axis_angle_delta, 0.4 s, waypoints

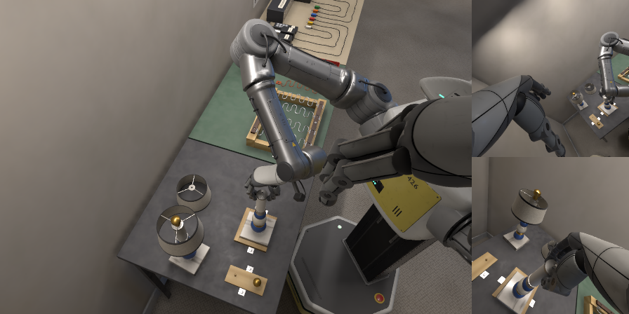R 452 -139 1040, 1 2 -100, 83 -56 0, 27, tips 15 29 134, 25 72 135, 6 71 135, -11 45 63. L 485 204 1665, 0 0 -100, -70 71 0, 104, tips 9 10 133, 25 -112 135, 6 -113 135, -11 -113 131. Base. Camera 666 278 1915, -17 -55 -82, -95 32 -1

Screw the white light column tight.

right position: 0.0 0.1 0.0; rotation: -0.02 0.01 -1.00 50.1; gripper: 1.2; thumb: 0.1 1.5 -0.3; index: -0.1 -0.6 -0.1; middle: 0.0 -0.6 -0.2; ring: 0.0 0.0 -0.1
left position: 0.0 0.0 0.0; rotation: 0.88 -0.46 -0.05 0.2
base: 0.0 0.0 0.0
